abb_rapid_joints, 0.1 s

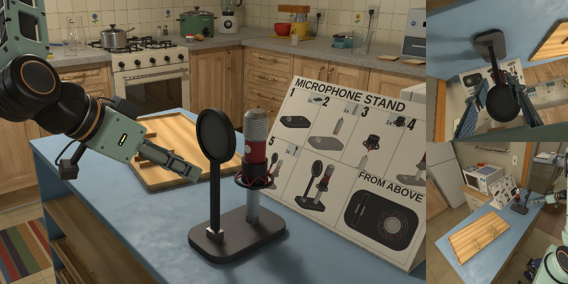R joints 45 38 -40 114 90 73 -139, 349 -434 196, 80 -1 -60, 1 100 0, 44. Torso joints 429. Base. Camera 8 -957 490, 57 73 -37, 79 -62 0
MoveAbsJ [45.5,38.1,-39.7,114.3,89.8,72.7,-139.4], vmax, fine, tool0;
g_MoveTo 44.1;
Set_torso [429.3];
Set_base [0.0,0.0,0.0];

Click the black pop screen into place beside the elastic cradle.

Stop;
